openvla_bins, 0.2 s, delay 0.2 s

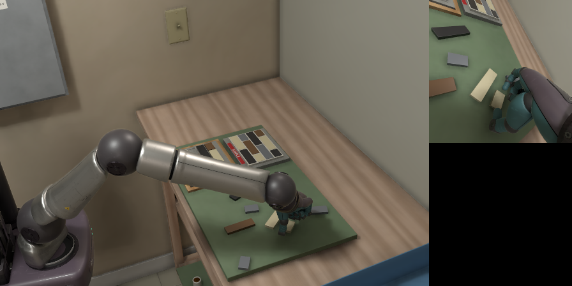R 190 210 1349, 7 83 56, 43 -53 73, 25, tips 16 19 106, 17 74 107, 7 44 74, -10 40 66, -21 39 60. Base. Camera 969, -7 -83 -56

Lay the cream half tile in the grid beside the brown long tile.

128 131 131 128 129 128 67 128 128 128 128 128 128 128 128 128 128 128 128 128 128 128 128 128 128
